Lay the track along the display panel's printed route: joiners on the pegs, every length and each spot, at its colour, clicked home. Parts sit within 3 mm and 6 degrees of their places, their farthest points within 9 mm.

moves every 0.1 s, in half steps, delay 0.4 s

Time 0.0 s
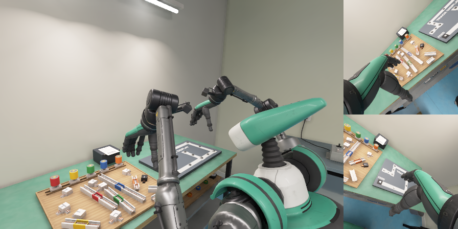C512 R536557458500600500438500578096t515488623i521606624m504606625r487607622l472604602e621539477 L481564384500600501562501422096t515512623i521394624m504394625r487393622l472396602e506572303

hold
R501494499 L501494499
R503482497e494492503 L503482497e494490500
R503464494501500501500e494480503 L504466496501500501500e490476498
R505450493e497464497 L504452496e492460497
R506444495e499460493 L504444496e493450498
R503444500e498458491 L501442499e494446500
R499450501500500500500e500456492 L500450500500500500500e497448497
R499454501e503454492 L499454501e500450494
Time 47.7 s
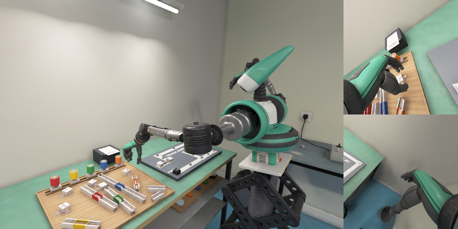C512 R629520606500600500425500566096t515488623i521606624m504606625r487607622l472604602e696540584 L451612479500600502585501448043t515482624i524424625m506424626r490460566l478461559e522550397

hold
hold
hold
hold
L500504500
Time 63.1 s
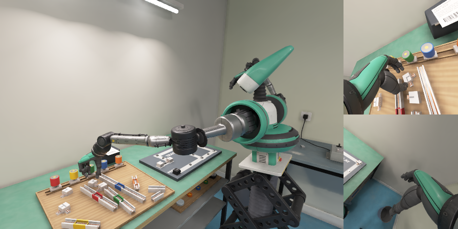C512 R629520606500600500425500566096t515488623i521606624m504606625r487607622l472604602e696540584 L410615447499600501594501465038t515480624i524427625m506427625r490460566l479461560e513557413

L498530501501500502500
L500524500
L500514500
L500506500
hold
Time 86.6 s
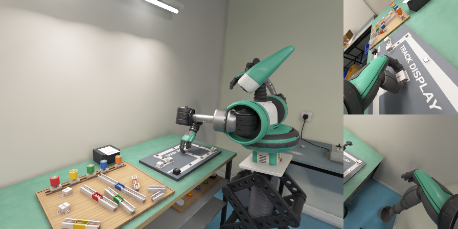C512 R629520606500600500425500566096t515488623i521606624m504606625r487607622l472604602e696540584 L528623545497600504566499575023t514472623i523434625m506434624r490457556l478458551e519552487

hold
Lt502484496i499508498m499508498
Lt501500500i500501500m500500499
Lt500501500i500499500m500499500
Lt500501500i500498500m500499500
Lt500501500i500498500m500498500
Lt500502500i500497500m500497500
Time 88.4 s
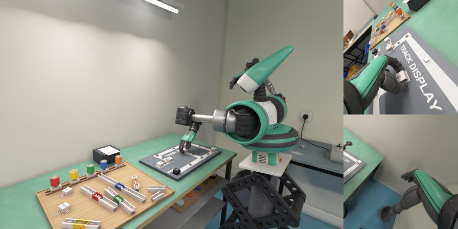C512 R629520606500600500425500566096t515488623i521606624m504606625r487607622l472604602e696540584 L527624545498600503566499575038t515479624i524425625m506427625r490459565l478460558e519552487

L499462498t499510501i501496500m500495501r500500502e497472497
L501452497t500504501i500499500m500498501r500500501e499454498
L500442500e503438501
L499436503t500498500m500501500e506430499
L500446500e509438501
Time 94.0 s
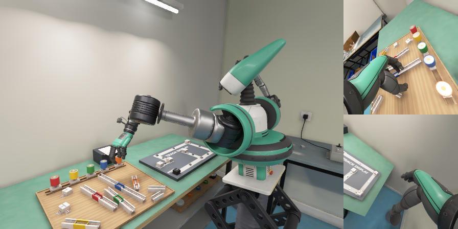C512 R599520573500600500425500567096t515488623i521606624m504606625r487607622l472604602e666540550 L435604464500600502553499585043t515482625i523424626m506424626r490460566l479461559e476531408

L412520433498494501500
L413524435500494500500
L423530442501494502500
L433534451499494503500
L450534465
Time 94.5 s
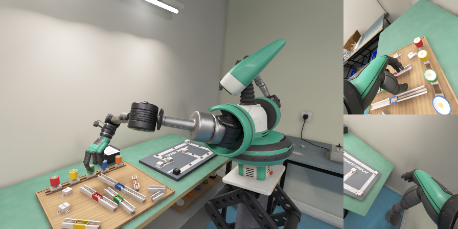C512 R599520573500600500425500567096t515488623i521606624m504606625r487607622l472604602e666540551 L412605447500600501548499588043t515482625i523424626m506424626r490460566l479461559e476536403

L463528475501498502500
L479518487
L489510496
hold
L500502500
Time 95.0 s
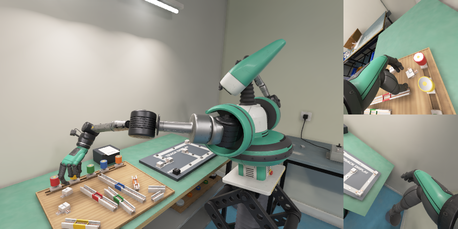C512 R599520572500600500425500567096t515488623i521606624m504606625r487607622l472604602e666540551 L393613433500600501544499590043t515482625i523424626m506424626r490460566l479461559e474544410

hold
hold
hold
L500502500
L498508501
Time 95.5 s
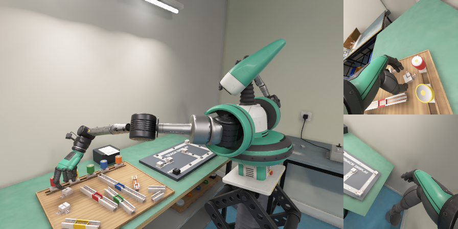C512 R599520573500600500425500567096t515488623i521606624m504606625r487607622l472604602e666540551 L390616431500600501543499590043t515482625i523424626m506424626r490460566l479461559e474547412

L498520501498498501500
L499528503
L499532503
L500530500t500499500i500501500m500501500
L500524500
L500516500
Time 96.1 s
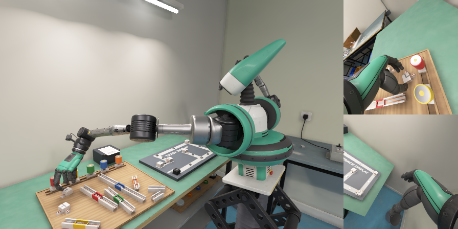C512 R599520572500600500425500567096t515488623i521606624m504606625r487607622l472604602e666540551 L390619431499600501542500591043t515482625i523424626m506424626r490460566l479461559e474548413

L500506500
hold
Lt500496500i500504500m500503500
Lt500491500i500509500m500509500
Lt500496499i500503499m500502499
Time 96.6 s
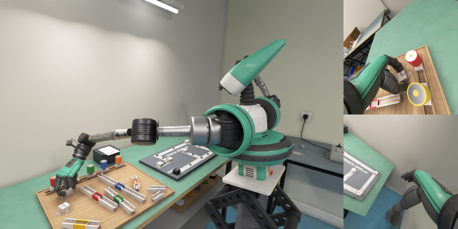C512 R599520573500600500425500567096t515488623i521606624m504606625r487607622l472604602e666540551 L390624431499600500542500591041t515481625i523425626m506425626r490460566l479461559e475553416

Lt501485497i499508498m500507498r500500498l500500499
Lt503475491i499513496m500512495r500500497l501500497
Lt504467487i498518495m499517494
Lr500500497l501499497
Lt503470488r500500497l501500497
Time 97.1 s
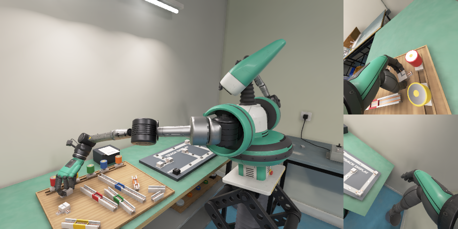C512 R599520572500600500425500567096t515488623i521606624m504606625r487607622l472604602e666540551 L390625431499600500542500591029t515475624i524430625m506430625r490460566l479461559e475553416

Lm500515494l500500498
Lr500500497l500500498
hold
Lr500499497l500499498
L500498500
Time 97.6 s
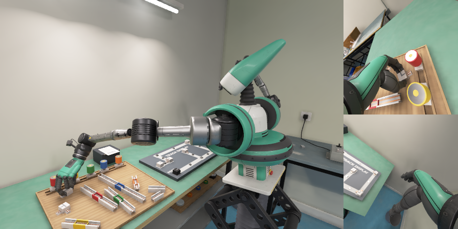C512 R599520573500600500425500567096t515488623i521606624m504606625r487607622l472604602e666540551 L390625431499600501542500591023t515471624i523432625m505433624r490460561l479461555e475553416

L500494500
L500486500r499499499l500499499
L500476500
L503464501500502500500
L507456506499506498500t503469487r500499499l500499499
L515448513500514500500
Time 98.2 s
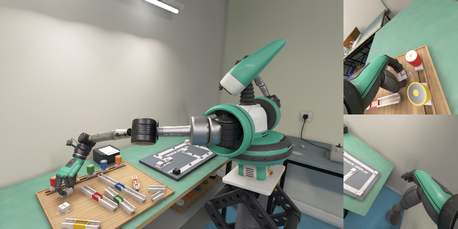C512 R599520573500600500425500567096t515488623i521606624m504606625r487607622l472604602e666540551 L390624431499600501542500591023t515471624i523432625m506433624r490459557l479460552e475553416

L522444521502524499500
L531444530502534499500
L540448542500544500500
L549458553500554500500
L555468557500560500500e512476442
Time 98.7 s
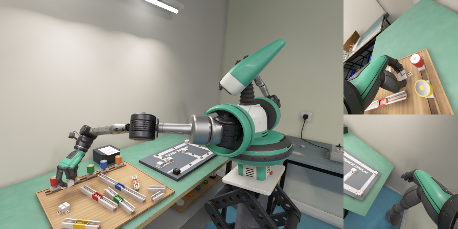C512 R599520573500600500425500567096t515488623i521606624m504606625r487607622l472604602e666540551 L392614433499600500548500587023t515471624i523432625m506433624r490458556l478458551e474547411

L557480560502562499500
L557490560502562499500
L557496560501562497500
L557498560500562500500
L557498560502562499500
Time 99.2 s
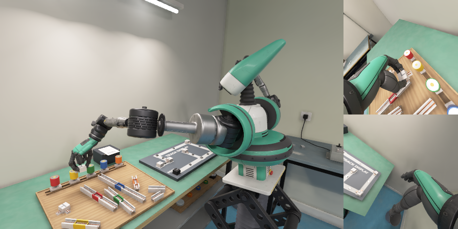C512 R599520573500600500425500567096t515488623i521606624m504606625r487607622l472604602e666540551 L403602445499600501581501559023t515471624i523432625m506433624r490458556l478458551e477538395

L557500560502564499500e509502474
L554500559502564499500e505498482
L555500561502562499500e504498489
L556502559501562497500e503502492
L557498560502562499500e500500496
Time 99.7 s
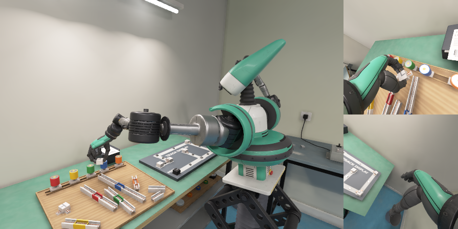C512 R599520573500600500425500567096t515488623i521606624m504606625r487607622l472604602e666540551 L418601460499600502600501508023t515471624i523432625m506433624r490458556l478458551e479539385

L557498560502562499500
L557500560502562499500
L558500562502564499500
L555500561502564499500
L555498561501562497500
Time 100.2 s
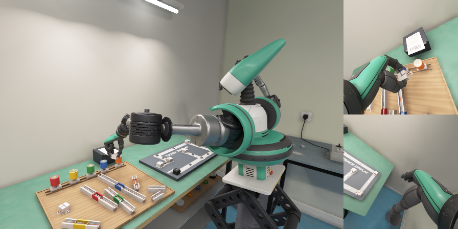C512 R599520573500600500425500567096t515488623i521606624m504606625r487607622l472604602e666540550 L432601475500600502589501454023t515471624i523432625m506433624r490458556l478458551e481538383

L557500560499562498500e488492538
L558500562500562500500e489492540
L557500560502564499500
L557502560501564497500
L559506560501564497500
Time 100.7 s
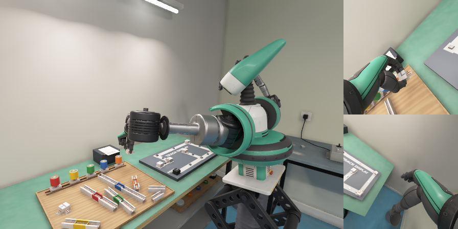C512 R599520573500600500425500567096t515488623i521606624m504606625r487607622l472604602e666540550 L446601491502600502552501415023t515471624i523432625m506433624r490458556l478458551e479538387

L559514561500562500500
L559522561500562500500
L559530560500564500500e496528580
L558538558502564499500e500532585
L554540555502558499500
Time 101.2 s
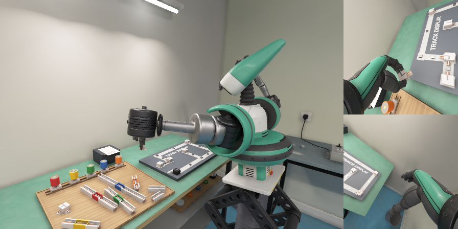C512 R599520573500600500425500567096t515488623i521606624m504606625r487607622l472604602e666540551 L461602506503600501499501400023t515471624i523432625m506433624r490458556l478458551e476539399

L549542547500550500500
L538536538500540500500
L528530529500530500500
L519522518500520500500
L510514509502510499500
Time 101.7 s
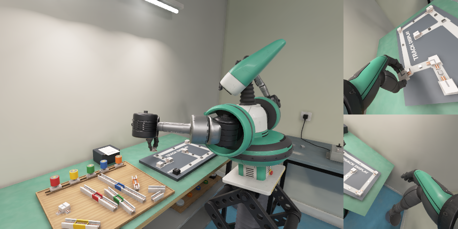C512 R599520573500600500425500567096t515488623i521606624m504606625r487607622l472604602e666540551 L476611521503600499449501414023t515471624i523432625m506433624r490458556l478458551e475547420

L503508501500504500500
hold
hold
hold
L497500499506498504500
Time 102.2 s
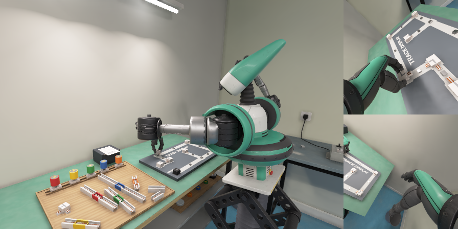C512 R599520573500600500425500567096t515488623i521606624m504606625r487607622l472604602e666540551 L481617527503600499433501426023t515471624i523432625m506433624r490458556l478458551e478553431

L497502497511496506500
L498506494511496504500
L498510496
L500514500t502470487r500499500
L501514502
L500516500
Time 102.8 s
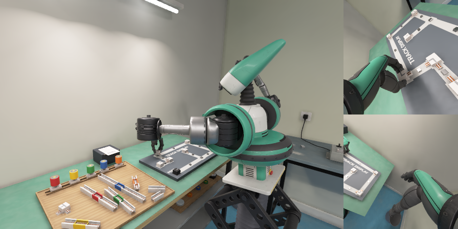C512 R599520573500600500425500567096t515488623i521606624m504606625r487607622l472604602e666540551 L481618527501600502433502425023t515471624i523432625m506433624r490458556l478458551e477553429

L499518498e502500504
L499520498e502502506
L499524498
L499534498
L499540498t504469487
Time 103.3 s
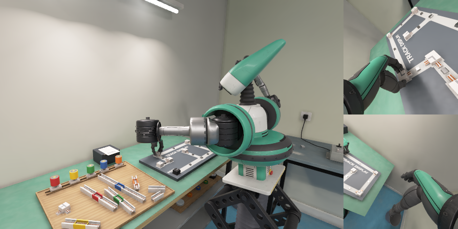C512 R599520573500600500425500567096t515488623i521606624m504606625r487607622l472604602e666540551 L481621526500600504434503425023t515471623i523432625m506432625r490457556l478458551e477555428

L498542496
L498538496
L497526497
L497512497
L499510498
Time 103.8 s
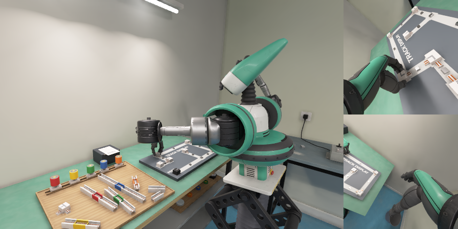C512 R600520572499600500425499567096t515488623i521606624m504606625r487607622l472604602e667540550 L481622527501600506434505425023t514472623i523433624m506433624r490457556l478458551e477556429

L499510498
hold
hold
hold
Lt502484495i499508498m500508497
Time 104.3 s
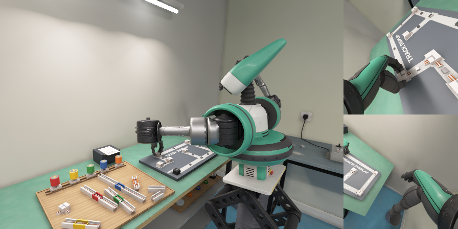C512 R599520573500600500425500567096t515488623i521606624m504606625r487607622l472604602e666540550 L481622527501600505434504425023t515471623i523433624m506433624r490457556l478458551e477556429

Lt500499500i500500501m500501500
Lt500501500i500499500m500499500
Lt500501500i500498500m500499500
Lt500501500i500497500m500498500
Lt500502500i500496501m500497500
Lt500508500i500490501m500493500r500502503l500501503
Li501488501m500492500r500503504
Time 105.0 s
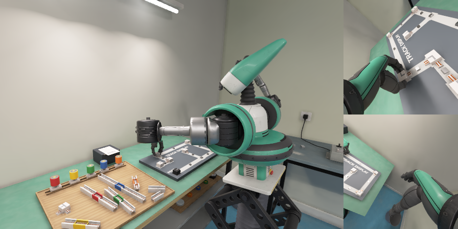C512 R599520572500600500425500567096t515488623i521606624m504606625r487607622l472604602e666540550 L481622527501600505434504425027t514474624i523433624m506432625r490457556l478458551e477555429

Lt501505501i501487502m500492501r500502507l501502506
Li501487502m500496501l500501503
Li501487502m500502501r500500504l500500503
L502506499i501488501r500500502l500500502
L500504500m500503500r500500502
L500494500i500502500r500500502
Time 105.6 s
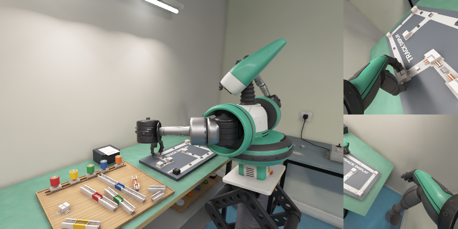C512 R599520572500600500425500567096t515488623i521606624m504606625r487607622l472604602e666540550 L481622526501600505434504425041t514481624i523427624m506423625r490460560l478460554e477555428

L499490498t500501500i500504500m500500499l501501502
L501486497i500505500
L499482498t500496499i500499499m500502499r500500499l501500501
L499476498500498500500t500501500i500501500m500499501r500501500
L493470490500494500500t500501500i500505500m500499501r500501500
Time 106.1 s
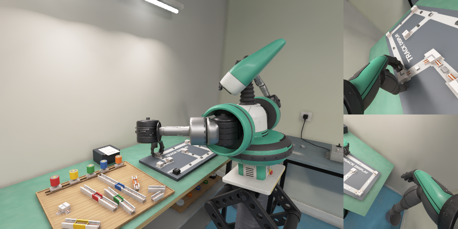C512 R599520573500600500425500567096t515488623i521606624m504606625r487607622l472604602e666540550 L481622526501600504434503425047t515481625i524415626m506425626r490460565l478460558e477555429

L486466478500490500500i500505500r500500501e491474474
L474468461500484500500i500505500
L462474442499478498500r500499500
L450484426499470498500
L443492414499464498500
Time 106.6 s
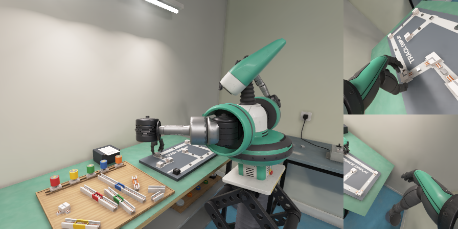C512 R599520573500600500425500567096t515488623i521606624m504606625r487607622l472604602e666540550 L480617525500600504435503424045t515481624i524419626m506424626r490460566l479461560e477553427

L439500404497462499500e504484403
L438500403498460501500
L436498403500460500500
L436500403499460498500
L436500403497460499500
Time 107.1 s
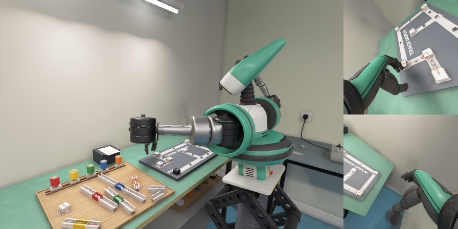C512 R599520573500600500425500567096t515488623i521606624m504606625r487607622l472604602e666540550 L470611510500600504453504412043t515482624i524424626m506424626r490460566l479460560e474549408

L436500403497460499500
L436500403500460500500
L435500402500460500500
L436500403498462501500
L436500403497462499500
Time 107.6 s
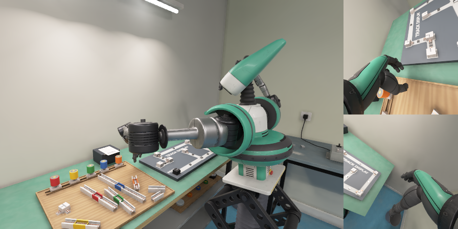C512 R599520573500600500425500567096t515488623i521606624m504606625r487607622l472604602e666540550 L454612486499600503487503401043t515482624i524424626m506424626r490460566l479460560e479547385

L436500403497460499500
L435500402499460498500
L435500402500460500500
L436500403498460501500
L436500403498460501500
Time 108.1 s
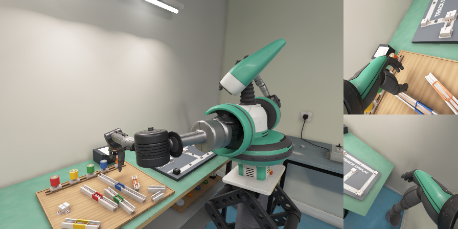C512 R599520572500600500425500567096t515488623i521606624m504606625r487607622l472604602e666540550 L437611461499600502521503402043t515482624i524424626m506424626r490460566l479460560e488548368

L434498404498460501500
L435498402500460500500
L436500403500460500500
L441502408500462500500
L445504419498466501500
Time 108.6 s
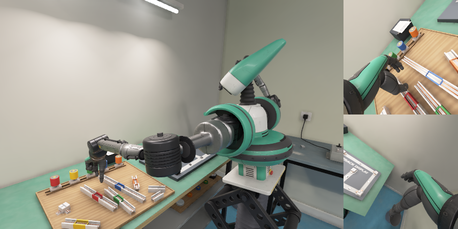C512 R599520572500600500425500567096t515488623i521606624m504606625r487607622l472604602e666540550 L421612436499600502554502416043t515482624i524424626m506424626r490460566l479460560e495549360

L456508434498474501500
L468514451498480501500
L479514468498486501500
L488512483
L496508495
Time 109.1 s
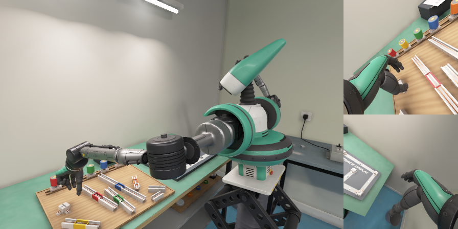C512 R599520572500600500425500567096t515488623i521606624m504606625r487607622l472604602e666540550 L405612413499600502579502438043t515482624i524424626m506424626r490460566l479460560e497549358

L499504498500500500500
hold
hold
hold
L501504502
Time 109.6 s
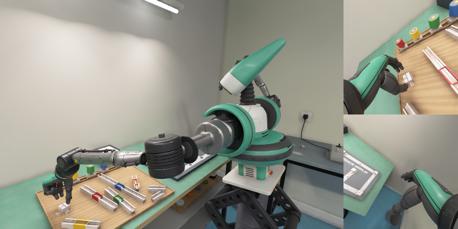C512 R599520572500600500425500567096t515488623i521606624m504606625r487607622l472604602e666540550 L400615405499600501585501447043t515482624i524424626m506424626r490460566l479460560e496549359

L501508502
L499518503
L499526503
L499532503
L500530500i500501500m500501500
L500522500t500495499i500503499m500503499r500500499l500500499
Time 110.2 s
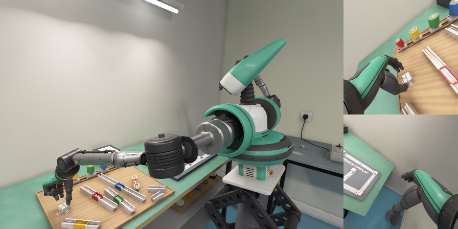C512 R599520573500600500425500567096t515488623i521606624m504606625r487607622l472604602e666540550 L400616405499600501585501447043t515482624i524424626m506424626r490460566l479460560e496549359

L500514500t500499500i500501500m500501500r499500500l500501500
Lr499500500
L500502500r500500501
Lt500498500i500503500m500502500
Lt500492500i500509500m500508500
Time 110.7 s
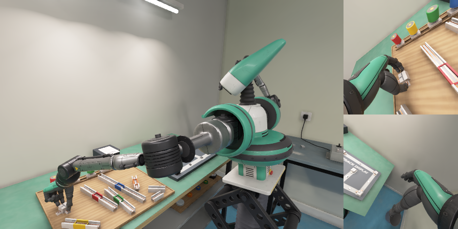C512 R599520573500600500425500567096t515488623i521606624m504606625r487607622l472604602e666540550 L400623406499600501585501447041t515481624i524425625m506425625r490460566l479460559e494550361

Lt500497500i500503500m500502500
Lt500493499i499502499m500502499r500500499l500499499
Lr500500498l500499498
Lr500500497
hold
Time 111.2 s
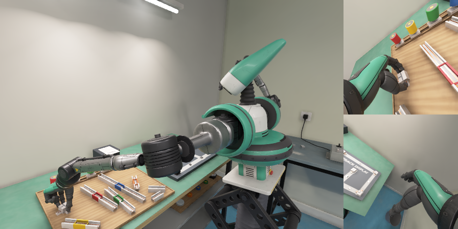C512 R599520573500600500425500567096t515488623i521606624m504606625r487607622l472604602e666540550 L400623406499600501585501447034t515479625i524431626m506430625r490460567l479461560e494550361

Ll500500499
Lt501494499i500503500m500503500
Lt501494499i500504500r500499499
Lt501496499i500503500
Lt500502500i500498500m500498500r500500501l501500501
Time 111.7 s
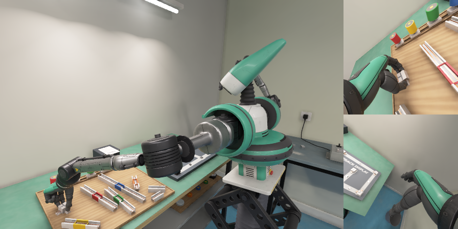C512 R599520573500600500425500567096t515488623i521606624m504606625r487607622l472604602e666540550 L400623406499600501585501447030t515475624i523430625m506430624r490460564l478460558e494550361

Lt500508501i500494500m500494501r500500502
Lt500510501i500493500m500493501l500500502
Lt500510501r500500502
Lt500508500m500496500
Lt500502500
Lm500497500
hold
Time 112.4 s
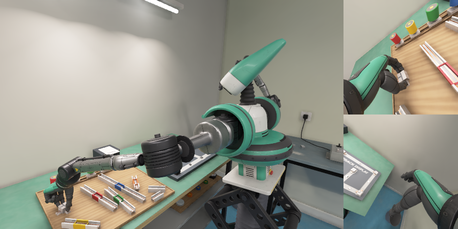C512 R599520573500600500425500567096t515488623i521606624m504606625r487607622l472604602e666540550 L400623406499600501585501447036t515477624i523426625m506427625r490459565l479460558e494550361

Lt500499500m500498501
L500498500m500498501
L500492500
L500484500
L500476500m500501500
L500472500
L500470500
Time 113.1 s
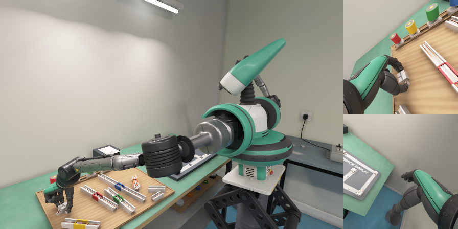C512 R599520573500600500425500567096t515488623i521606624m504606625r487607622l472604602e666540550 L400623406499600501585501447045t515483624i523424625m506423625r490459566l478460559e494550361

L500472500m500501500
L500478500
L500486500
hold
hold
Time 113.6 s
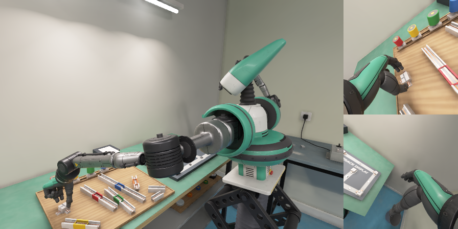C512 R599520573500600500425500567096t515488623i521606624m504606625r487607622l472604602e666540550 L400618406499600501585501447045t515483624i523424625m506423626r490459566l478460559e495549360

hold
L500506500
L500510500
L498520501500498500500
L497528499
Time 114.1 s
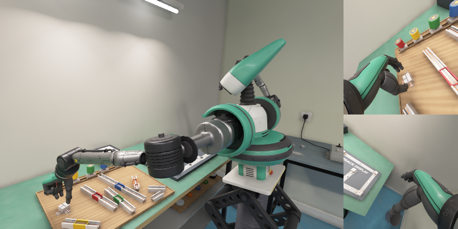C512 R599520573500600500425500567096t515488623i521606624m504606625r487607622l472604602e666540550 L400615406499600501585501447044t515483624i523424625m506424626r490459566l478460559e495549359

L499532498
L499532498t500498500i500502500m500502500
L500524500t500495500m500503499
L501516502t500498500m500502500
Lt500494499i500503500m500503499r500500499
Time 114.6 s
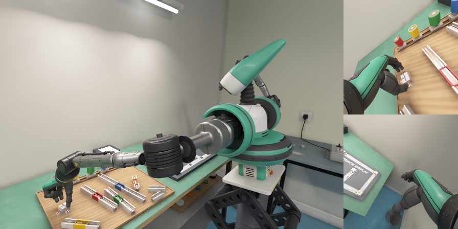C512 R599520573500600500425500567096t515488623i521606624m504606625r487607622l472604602e666540550 L399619406499600501585501448044t515483624i523424625m506424626r490459566l478460559e495549360

Lt500501500i501500500m500499500r500501500
Li500502500m500502500
Li500507500m500507500r500500501
Lt500501500i500502500m500502500
Lt501486498i499506499m500505499r500499499l501500499
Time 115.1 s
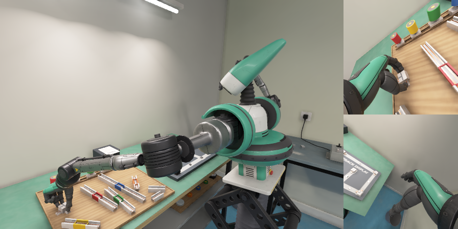C512 R599520573500600500425500567096t515488623i521606624m504606625r487607622l472604602e666540550 L399623406499600501585502448037t515479624i523426625m506427625r490459565l478460559e494550361

Lt502472492i499511497m499509496r500500497l501500497
Lt503465487i498516495m499514494
Lt503471489m499514495r500500497
Lt503471489i498516496m500515495r500500497l500500498
Lr500500497l500500498
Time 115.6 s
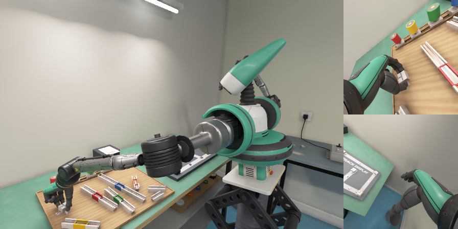C512 R599520573500600500425500567096t515488623i521606624m504606625r487607622l472604602e666540550 L399624406499600501585501448027t515474623i523431625m506432625r490459566l479460559e494550361

Lr500500497l500499498
Lt503470488i499515495r500500497l501499498
hold
L499500498r500499498l500499498
L500496500
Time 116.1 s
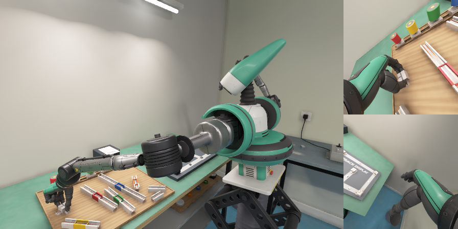C512 R599520573500600500425500567096t515488623i521606624m504606625r487607622l472604602e666540550 L399624406499600501585501448024t515471623i523433625m506433624r490460561l479460555e494550361

L503488501
L509478507500502500500m499514494r499499498l500499499
L522468516500506500500
L535466526500512500500
L550468539500518500500t504470488r500498499
L566478552499522498500
